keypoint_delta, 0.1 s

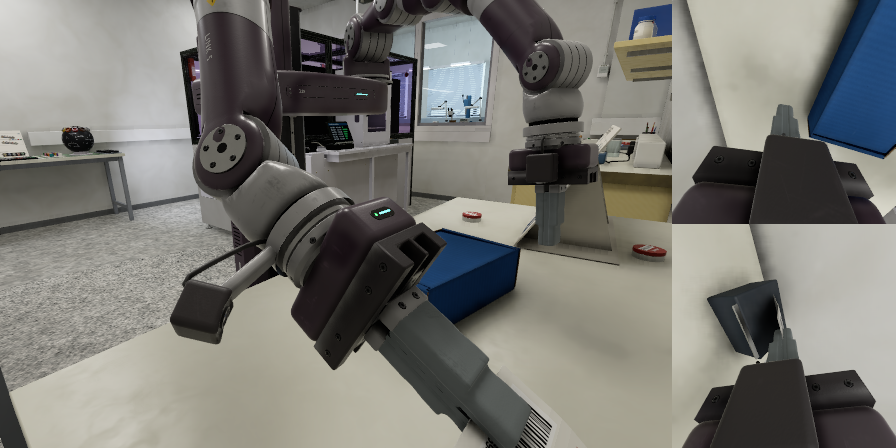R 77 144 141, 65 50 -58, 38 -87 -32, 0. L 298 157 462, 5 99 -12, -66 13 74, 0. Base. Camera 283, 0 28 96, 100 2 0

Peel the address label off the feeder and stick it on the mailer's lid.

R512481490502497498499505501 L500500500500500500500500500 B500500500
